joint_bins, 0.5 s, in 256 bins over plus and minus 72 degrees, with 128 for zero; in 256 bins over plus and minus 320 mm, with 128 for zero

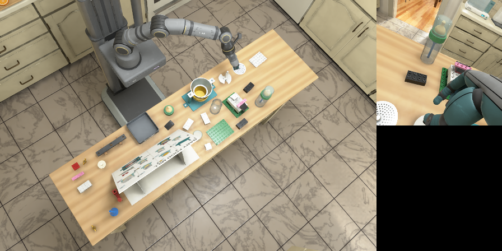R joints -44 40 10 63 -33 56 86, 476 428 137, -7 31 -95, 95 -26 -15, 9, tips 13 24 104, 13 55 105, 5 37 62. Torso joints 526. Base. Camera 924 -331 1500, -22 24 -95, 59 80 7

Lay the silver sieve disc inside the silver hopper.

117 145 122 128 106 102 149 41 128 128 128 128 128 128 128 128 128 128 128 128 128
